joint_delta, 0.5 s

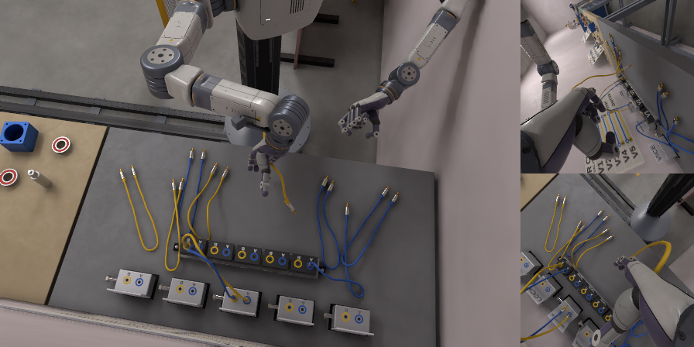R joints 107 34 -95 79 87 -106 -119, 632 -273 285, 63 -42 -66, -71 5 -71, 96, tips 15 -36 107, 21 129 108, 4 130 109, -13 130 105, -31 124 84. L joints 83 56 -102 113 5 9 -9, 560 64 178, 84 -48 -26, 49 87 0, 24, tips 16 -20 107, 17 -75 108, 6 -43 74, -10 -40 66, -21 -39 60. Torso joints 709. Base. Camera 962 -377 1184, -36 12 -92, 34 94 -1

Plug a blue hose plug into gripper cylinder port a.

R544528442607409589530500i500501499l500500500 L500500500500500500500501t500500500i500501500m500500500r500500500l500500500
